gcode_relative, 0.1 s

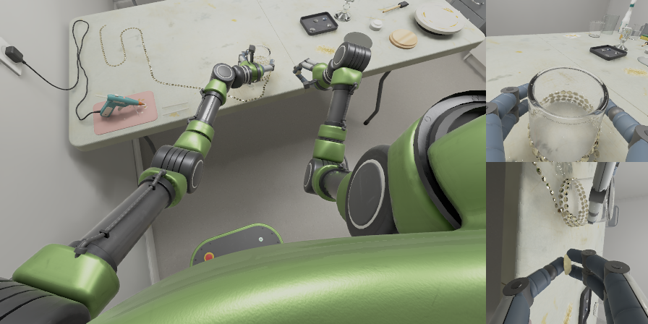R 637 -420 65, 83 27 -49, 47 16 87, 0, tips 0 -8 145, 12 8 146, -12 7 145. L 745 -298 69, 77 -54 -34, -58 -82 0, 86, tips 0 52 145, 12 -50 146, -12 -53 146. Camera 91 -21 674, 39 -13 -91, -31 -95 0

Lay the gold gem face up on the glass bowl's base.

T1 G91 G1 X6.2 Y3.2 Z5.6 A-0.4 B0.9 C3.7 S0.6
T2 G91 G1 X0.0 Y0.0 Z0.0 A0.0 B0.0 C0.0 S71.5
